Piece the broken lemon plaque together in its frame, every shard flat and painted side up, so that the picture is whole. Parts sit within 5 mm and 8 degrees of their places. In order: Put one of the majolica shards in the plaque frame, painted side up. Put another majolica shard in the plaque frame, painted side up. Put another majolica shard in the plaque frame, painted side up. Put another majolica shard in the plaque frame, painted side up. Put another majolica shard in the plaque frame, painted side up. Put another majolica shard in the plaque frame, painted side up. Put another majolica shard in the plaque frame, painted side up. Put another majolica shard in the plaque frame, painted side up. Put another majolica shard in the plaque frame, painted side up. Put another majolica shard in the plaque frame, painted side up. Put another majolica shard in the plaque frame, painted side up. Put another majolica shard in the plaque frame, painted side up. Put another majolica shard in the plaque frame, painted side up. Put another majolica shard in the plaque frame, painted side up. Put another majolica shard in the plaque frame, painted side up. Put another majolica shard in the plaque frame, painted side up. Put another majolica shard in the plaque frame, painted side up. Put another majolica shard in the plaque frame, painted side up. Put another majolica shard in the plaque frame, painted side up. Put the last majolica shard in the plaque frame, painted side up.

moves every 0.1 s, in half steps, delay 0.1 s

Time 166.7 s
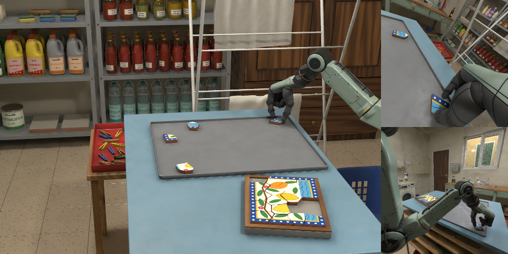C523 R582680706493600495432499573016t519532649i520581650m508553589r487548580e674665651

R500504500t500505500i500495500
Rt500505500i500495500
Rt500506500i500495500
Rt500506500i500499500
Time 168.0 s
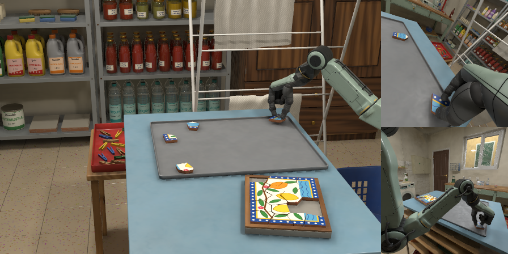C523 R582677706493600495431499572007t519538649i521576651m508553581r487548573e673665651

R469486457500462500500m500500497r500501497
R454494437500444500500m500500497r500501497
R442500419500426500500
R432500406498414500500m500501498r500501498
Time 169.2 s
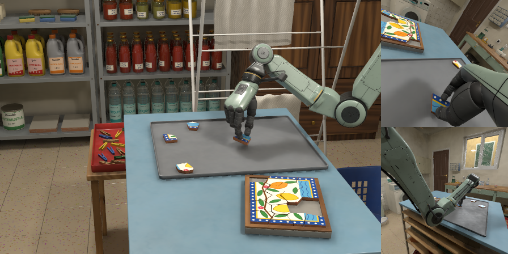C523 R545675650507600496437501422008t519538649i521576651m508554576r487551568e634657661

R446498421498432500500
R452498431498440500500
R456498437498446500500
R458498439498448502500
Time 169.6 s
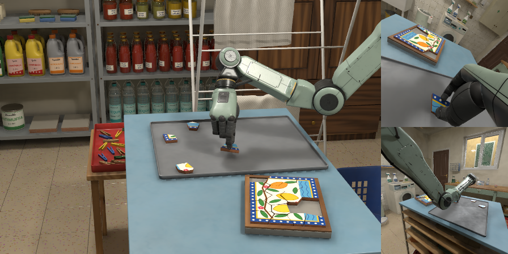C523 R534675634509600499482501402008t519538649i521576651m508554576r487551568e613645658

R463500445500452502500
R469502453500460500500
R471502459498464500500
R475506465500468502500
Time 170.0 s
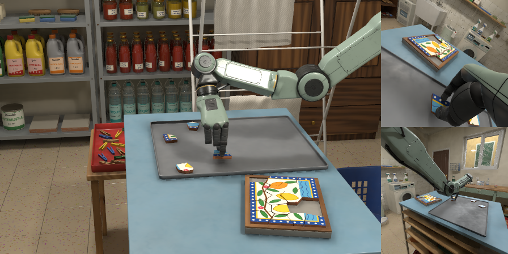C523 R526675622509600502516500401008t519538649i521576651m508554576r487551568e597631652

R481512470500474502500
R488516482500486502500
R494516494
R500514500
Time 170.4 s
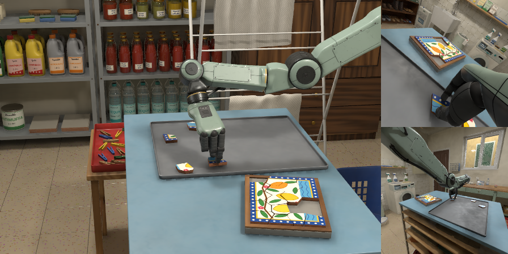C523 R522678617508600503532500405008t519538649i521576651m508554576r487551568e589619647

R500510502
R500508500
hold
hold
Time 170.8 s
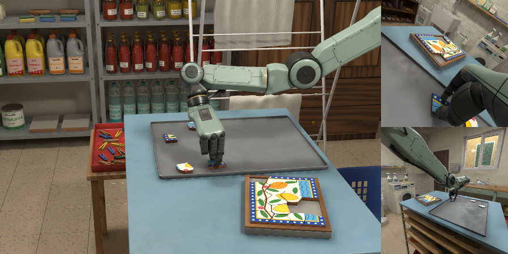C523 R522680617508600503532500405008t519538649i521576651m508554576r487551568e589619647

Rr500501500
R500500500500498500500t502517494i503483494m500500501r500500501
Rt501509497i501491497m500499506r500499506
Rt500500499i500499499m499499510r500497508
Rt500497500i499502500m499499511r500499507
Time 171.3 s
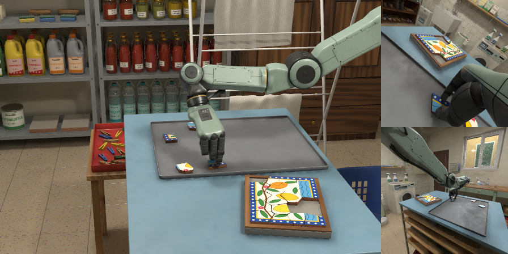C523 R522680617508600503533500405008t519537649i521576650m508553580r487550571e588619647

Ri500502500r500499507
hold
R500492500m500500502
R500480500i500499500
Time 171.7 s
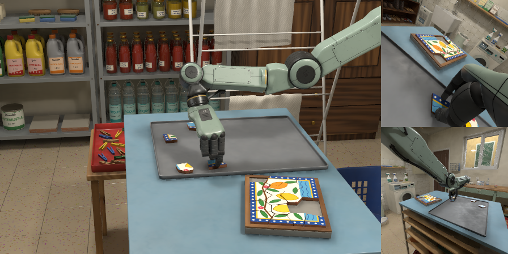C523 R522680617508600503533500405011t519535649i521578650m508552589r487548579e588619647

R500472500500506500500t500497500i499503500
R500470502500514500500
R500480502500528500500t500497500
R502492502500544500500
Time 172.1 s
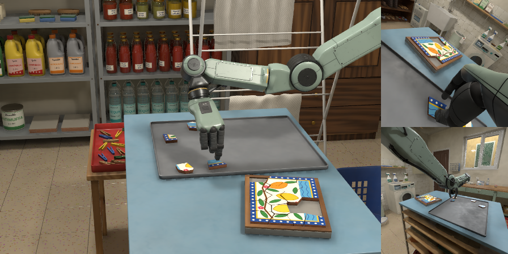C523 R522674617507600502525501403015t519532649i520580650m508552590r487548580e590621647

R502500500498558500500
R502502500498568500500
R502502502500574500500
R502500502500578500500
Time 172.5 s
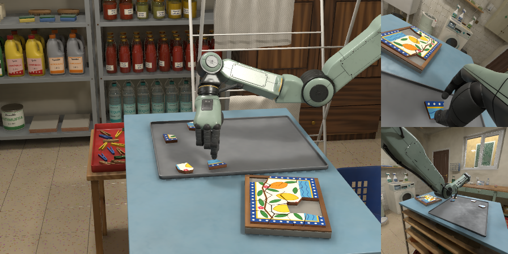C523 R522674617508600499479500402016t519531649i520580650m508552590r487548580e601635650

R500500502500580500500
R502502502500580500500
R502502500500580500500
R502502500500578502500
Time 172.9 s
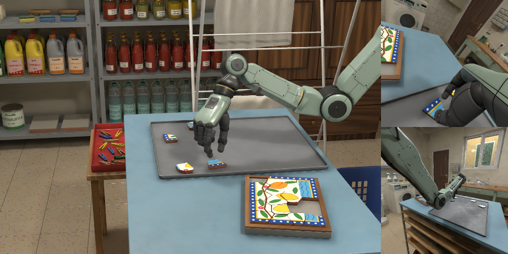C523 R522674618506600494427500432016t519531649i520580650m508552590r487548580e616647649

R502500500502576502500
R502502500502574500500
R500502500502572500500
R500502498502572500500
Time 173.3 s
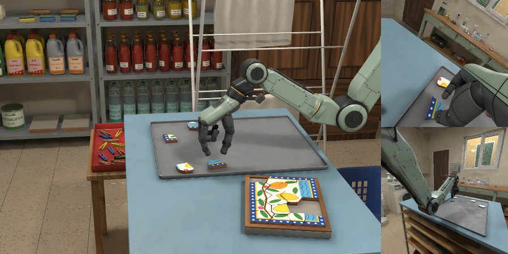C523 R523674618502600491401501484016t519531649i520580650m508552590r487548580e627654644

R502500498502572500500
R502502500502572500500
R500502500502574500500
R500502498502576500500
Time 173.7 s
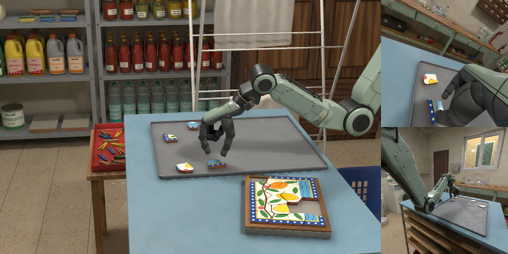C523 R523674618497600491407500538016t519531649i520580650m508552590r487548580e629654638

R502500498504580498500
R502500498504580498500
R500500496502570498500
R500500498502556498500
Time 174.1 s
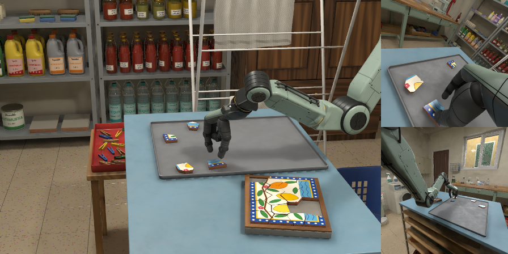C523 R523674618492600494445500583016t519531649i520580650m508552590r487548580e623649630

R500500500502538498500
R502500498502522498500
hold
R500500500
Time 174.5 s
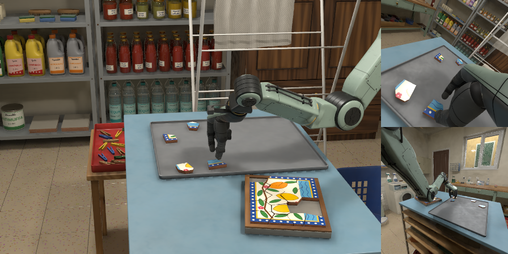C523 R523674618492600497468500595016t519531649i520580650m508552590r487548580e616644625

hold
hold
R500508500
R500518502500498500500
R500524502
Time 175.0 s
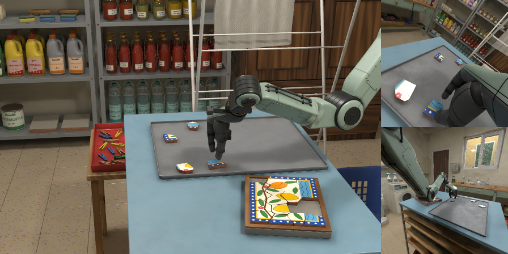C523 R523675618492600498468500595016t519531649i520580650m508552590r487548580e616644625

R502524502500498500500
R502518500
R500512500t500504500i500498500
R500506500t501507500i501494500
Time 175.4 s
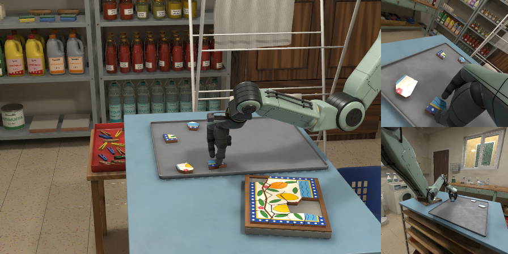C523 R523679618492600497466500594016t519531649i520580650m508552590r487548580e618645626

R500504500
R500502500t500506500i501494500
R500504500t500505500i501494500
Rt500502499i500498499
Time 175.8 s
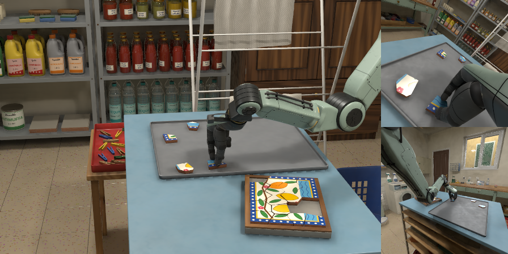C523 R523680618492600497466500594007t520537649i521575651m508552590r487548580e618645626

Rt500508497i501492497m500500498r500500498
Rt501515495i502486495m500499496r500500496
Rt502519494i503481494
Rm500500496r500500496
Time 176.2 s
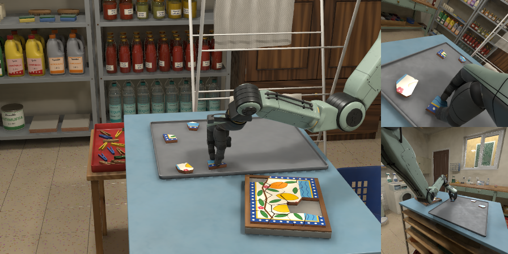C523 R523680618492600497466500594007t520537649i521575650m508552588r487549578e618645626

Rm500500496r500500497
R500500500m500500496r500500497
R500488500m500500496r500501497
R502472498
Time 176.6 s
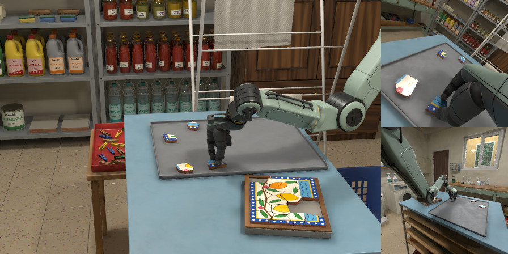C523 R523680618492600498466500594007t520537649i521574650m508552583r487549573e618645626

R508462490500496500500m500500496r500501497
R517462480500490500500
R533466461500482500500m500501497r500501497
R549468441500474500500
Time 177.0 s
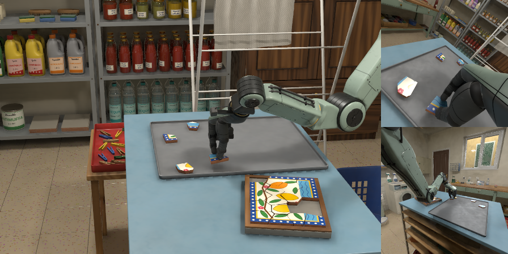C523 R525673616492600497463500593007t520537649i522574650m508552578r487550570e618645625

R564478422500466500500
R576490410500460500500m500501499r500501499
R580498406500456498500
R578500404500456498500
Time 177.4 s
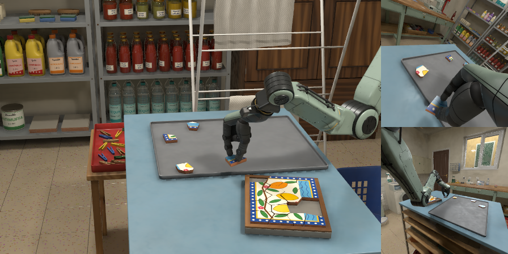C523 R538668600492600495441499581008t520537649i522574650m508553577r487551568e629650622

R578502404498458498500
R578502404498458498500
R578500404498456498500
R578500404498456498500
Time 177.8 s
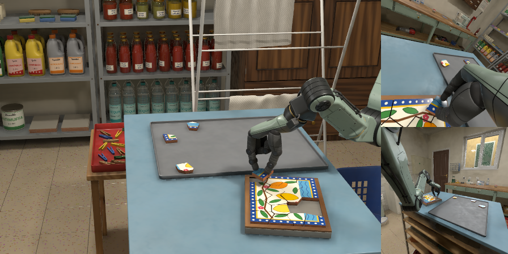C523 R556668579495600493418499557008t520537649i522574650m508554576r487551567e641655619

R578500404498456500500
R578502406500458498500
R568504416500462498500
R554508431498468498500
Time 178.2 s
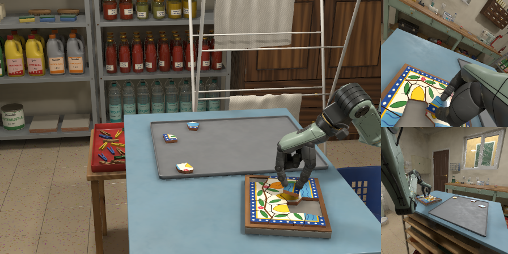C523 R573668558497600493404499528008t520537649i522574650m508554576r487551567e649656617

R539514453498478498500
R521516471498488498500
R510512486498494498500
hold
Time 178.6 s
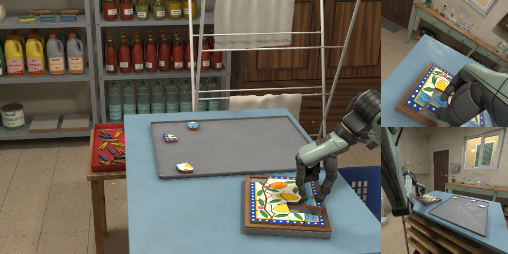C523 R583671547499600492401500510008t520537649i522574650m508554576r487551567e653657616

hold
hold
R498502504494502500500
R498506506490504502500
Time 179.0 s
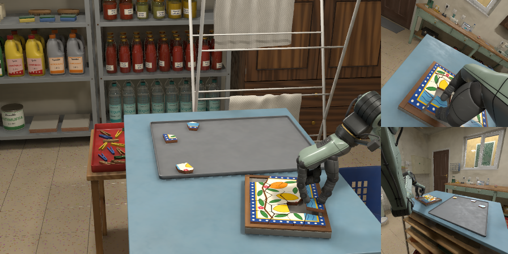C523 R583672546500600492400501509008t520537649i522574650m508554576r487551567e653657616

R498510504
R500510500
R500512500
R500512500
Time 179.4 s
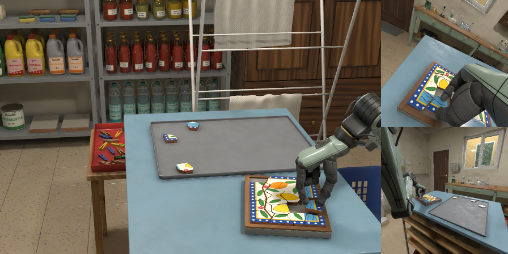C523 R583673546499599487401500511008t520537649i522574650m508554576r487551567e654658619

R502510498
R502508496498500500500
R502504496
R504502498
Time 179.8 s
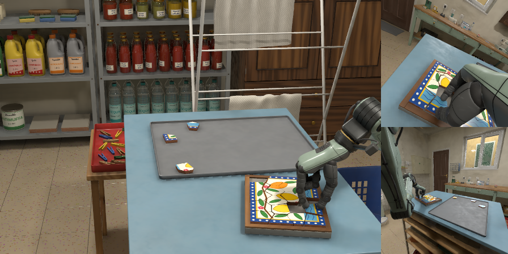C523 R583676546499599487401500511008t520537649i522574650m508554576r487551567e655659619

hold
hold
hold
Rt501517495i502484495m500500501r500500501
Rt501510497i501491497m500499505r500498505
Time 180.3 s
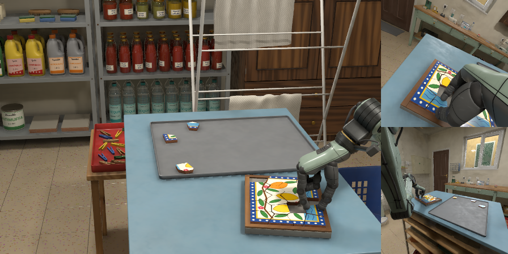C523 R583676546499599487401500511008t520537649i522574650m508554576r487551567e655659620

Rt500501499i499500499m500497508r500497509
Rt500498500i499503500m500499506r500500508
Rt500497500i499503500m500500504r500499507
Rm500500503
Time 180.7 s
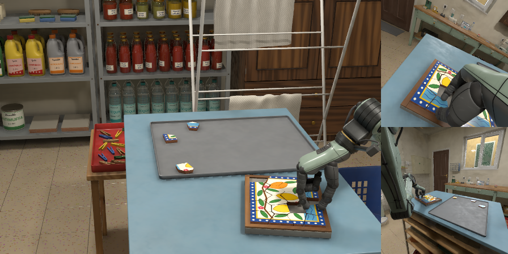C523 R583676546499599487401500511008t519537648i521576650m508551583r487549576e655659620

R500494500t500499500m500500503
R500482500i500499500m500500503
R496472506t500498500i500501500m500500503
R490470516
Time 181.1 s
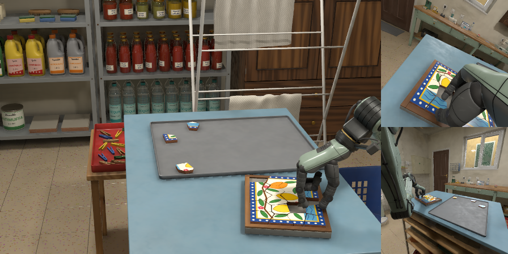C523 R583674546499599487401500511011t519535649i520578650m508552587r487548579e655658619

R481478536m500501502
R469490559i500501500
R456498581500498500500
R447500599500496500500
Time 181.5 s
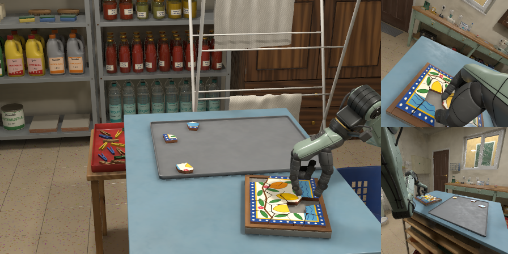C523 R579670553499599487401500511014t519533649i520579650m508552589r487548579e653659621

R443500611
R441500614502498500500
R441500612
R441500612502498500500
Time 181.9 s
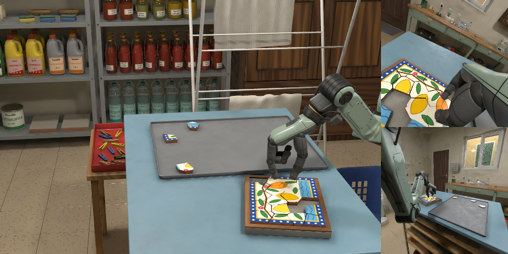C523 R566670576500599487400501508014t519533649i521580650m508552590r487548579e652661632

R441500614502496502500
R441500614
R441500612502498502500
R441500612504498500500
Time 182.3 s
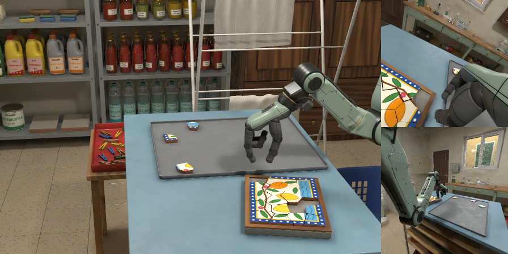C523 R553670601500599487400501506014t519533649i521580650m508552590r487548579e649662640

R441500612
R441500612502498502500
R441500612502498502500
R441498612502498502500
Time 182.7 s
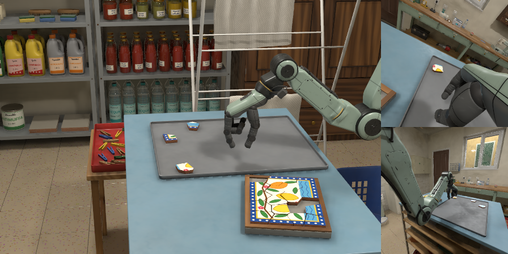C523 R540670626500599488400501504014t519533649i521580650m508552590r487548579e641660646

R441498612502498502500
R441500612502498502500
R441500612502498502500
R441498612502498502500
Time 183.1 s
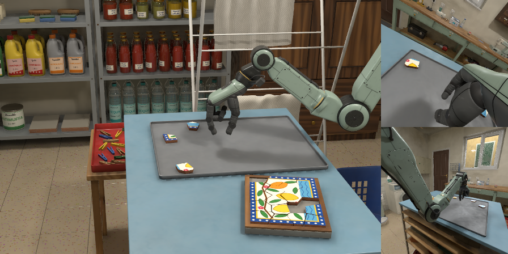C523 R526670651500599489400501502014t519533649i521580650m508552590r487548579e631656655

R441498612
R441500612502498502500
R447504603
R454512587502498502500
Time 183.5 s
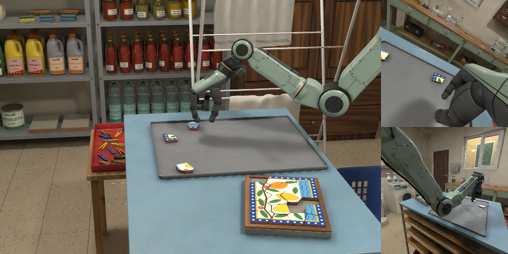C523 R513670676500599490400500499014t519533649i521580650m508552590r487548579e619648666

R464516565
R475516541
R487512520
R496508504
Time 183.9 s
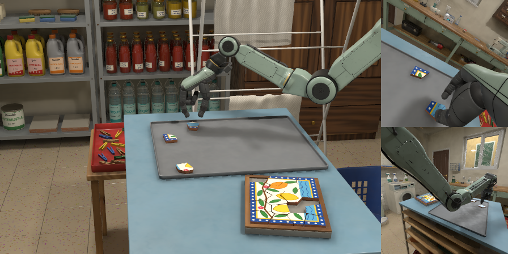C523 R505673691500599490400500498014t519533649i521580650m508552590r487548579e612641674

hold
R500500498502500500500
hold
hold
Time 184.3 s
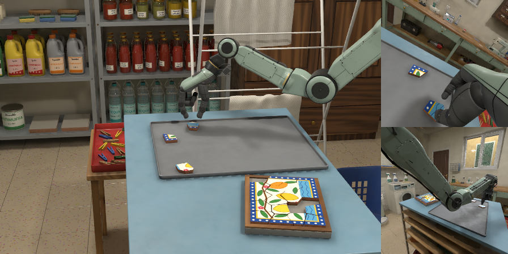C523 R504674692500600491400500498014t519533649i521580650m508552590r487548579e612641674

R502510498
R502518498
R502524498500500502500
R500524500
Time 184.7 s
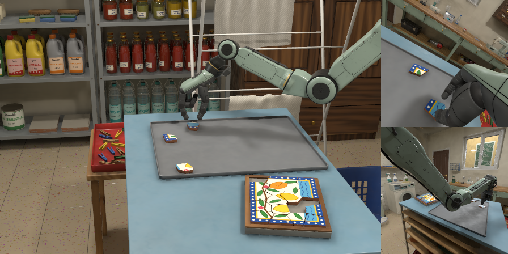C523 R504676692500600491400500498014t519533649i521580650m508552590r487548579e612641674

R500522500
R500514500t500502500i500497500
R500508500t500505500i500494500
R500504500i500494500
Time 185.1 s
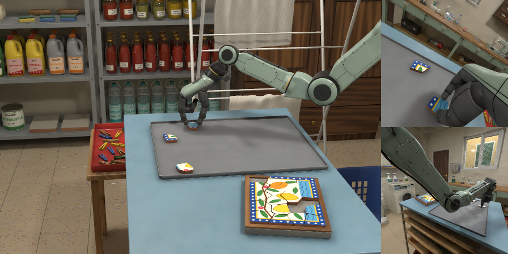C523 R504680692499600491400499498014t519533649i521579650m508552590r487548579e613642673

Rt500505500i501494500
R500504500t500500499i501493500
Rt501503499i501495499
Rt501510497i502490496m500500497r500500498
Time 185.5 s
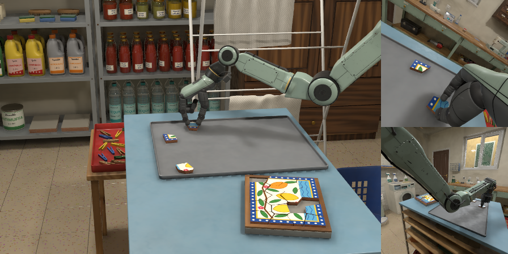C523 R504680692499600491400499498008t519536649i521574651m508552590r487548579e614642673

Rt502518496i503484494m500499496r500500496
Rt502520494i503481493m500500496
Rm500500496r500500496
Rm500500496r500500497
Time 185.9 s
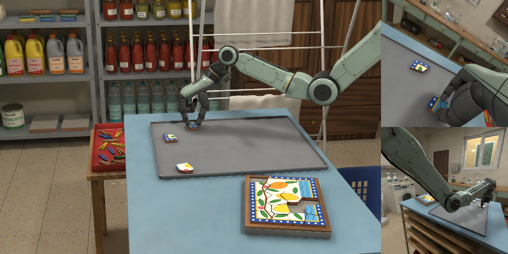C523 R504680692499600491400499498008t520536649i522573651m508552586r487548576e613642673

R502502500m500500496r500500497
R502488500m500500496r500501497
R502472498
R506462490500496500500m500500496r500501497
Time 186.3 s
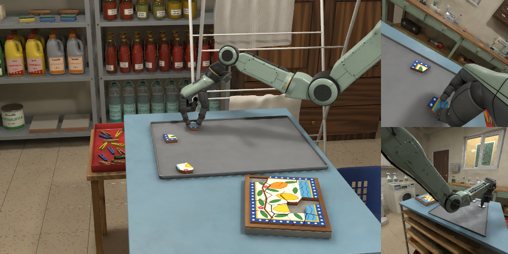C523 R504680692499600491400499498008t519535649i522573651m508553581r487549572e614643673

R513462474500490500500
R527464451500482500500m500501497r500501498
R538468429500476500500
R550478405500468498500m500501499r500502499
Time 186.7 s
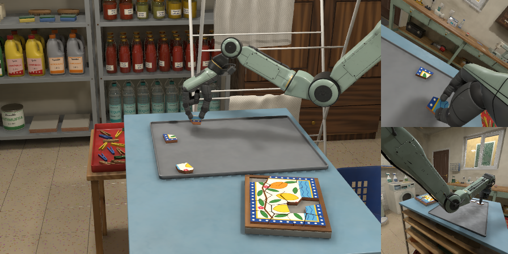C523 R508672686499600491400499491009t519536649i522573651m508553577r487550569e614644672

R561490390500462498500
R565496384500460498500
R565500382498458498500
R563500382498458498500
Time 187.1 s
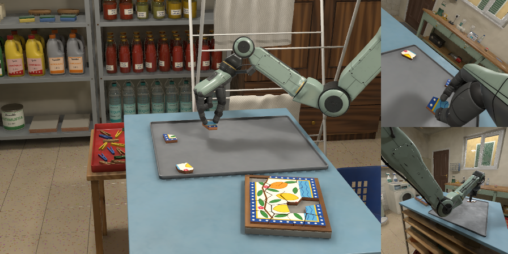C523 R520668664501600493406499465009t519536649i522573651m508554576r487552568e621650664

R563500382498460498500
R563500382498460496500
R565502382498458496500
R563500384498458498500
